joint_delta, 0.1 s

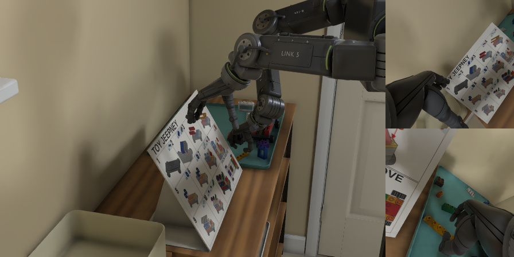R joints 70 36 -129 109 21 -79 141, 406 -201 814, 0 0 -100, 81 -58 0, 14, tips 14 19 90, 14 56 91, 5 37 62, -8 34 55, -18 33 50. L joints 119 74 -121 122 78 -49 28, 482 259 1119, 0 0 -100, -91 42 0, 81, tips 13 10 103, 18 -89 104, 3 -90 105, -11 -90 102, -24 -88 86. Torso joints 831. Base. Camera 465 1296 1570, 6 -91 -41, -100 -6 -1

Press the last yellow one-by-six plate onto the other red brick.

R497499500497497501501499t500501500i500502501m500500501r500500500l500500500 B500500500
